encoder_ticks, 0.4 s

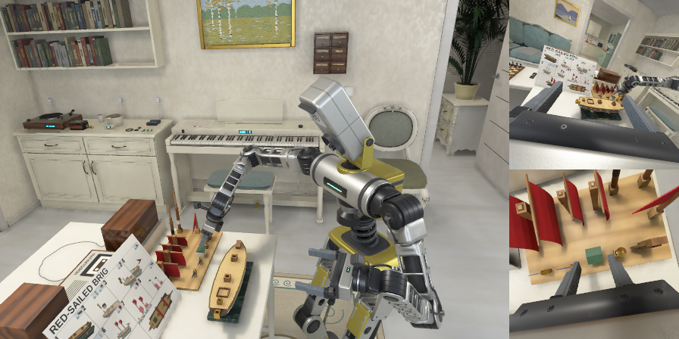R joints 71 67 -91 106 -129 71 85, 467 -379 855, 33 -26 -91, -60 -80 1, 50. L joints -3 24 33 136 -84 73 -26, 375 218 1103, 62 -78 -7, -77 -62 13, 110. Torso joints 419. Base. Camera 808 814 1725, -40 -81 -42, -89 46 -4
2851,2814,1013,3254,584,2855,3019,50,2018,2319,2419,3591,1096,2882,1755,110,419,0,0,2048

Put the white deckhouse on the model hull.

2842,2809,1011,3243,577,2843,3020,50,2018,2319,2420,3591,1096,2882,1754,110,419,0,0,2048
